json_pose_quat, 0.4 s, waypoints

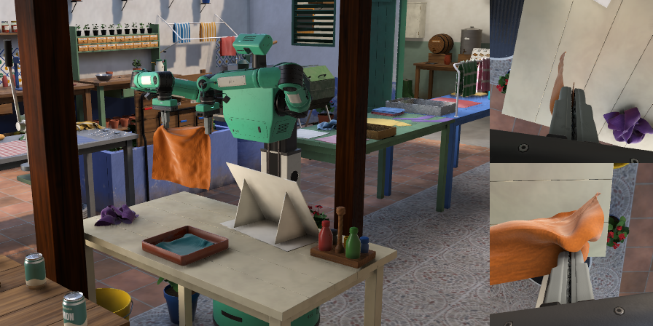R 537 -152 379, -2 0 -100, 12 -99 0, 2. L 508 86 377, -1 0 -100, 99 12 -1, 2. Base. Camera 2437 1946 887, -74 -63 -24, -65 76 -1
{"right": {"position": [0.537, -0.152, 0.379], "rotation": [0.001, 0.998, 0.061, -0.009], "gripper": 0.002}, "left": {"position": [0.508, 0.086, 0.377], "rotation": [0.003, -0.664, -0.748, 0.002], "gripper": 0.002}, "base": [0.000, 0.000, 0.000]}

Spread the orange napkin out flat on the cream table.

{"right": {"position": [0.586, -0.111, 0.360], "rotation": [0.001, 0.981, 0.196, -0.003], "gripper": 0.000}, "left": {"position": [0.492, 0.111, 0.359], "rotation": [0.005, -0.556, -0.831, -0.002], "gripper": 0.000}}
